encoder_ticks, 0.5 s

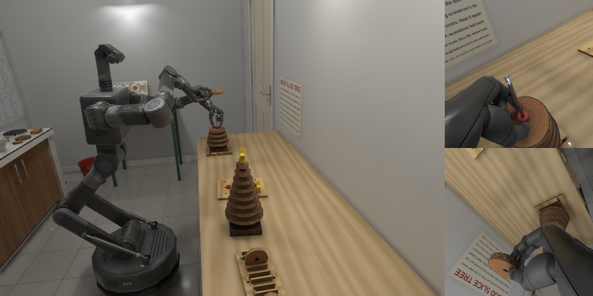R joints 98 31 -66 116 55 -91 -117, 538 -58 384, 96 26 0, 0 0 -100, 8, tips 15 34 124, 23 58 125, 7 56 125, -10 43 56, -22 42 51. L joints 69 39 -55 94 68 -64 39, 573 107 161, -8 -40 -91, -97 25 -3, 10, tips 15 -29 124, 15 -64 125, 7 -44 66, -10 -41 59, -22 -41 54. Torso joints 265. Base. Camera 499 -1508 628, 6 93 -35, 99 -8 -6
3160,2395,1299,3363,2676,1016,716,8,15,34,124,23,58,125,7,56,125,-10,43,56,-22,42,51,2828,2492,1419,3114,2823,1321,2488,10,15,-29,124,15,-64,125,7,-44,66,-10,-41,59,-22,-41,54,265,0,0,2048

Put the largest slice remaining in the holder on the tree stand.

3134,2286,1226,3330,2581,1011,784,0,17,55,116,23,50,122,5,44,118,-10,43,55,-21,41,51,2869,2539,1461,3119,2915,1258,2427,20,15,-23,124,15,-70,125,6,-44,73,-10,-41,62,-21,-39,59,265,0,0,2048
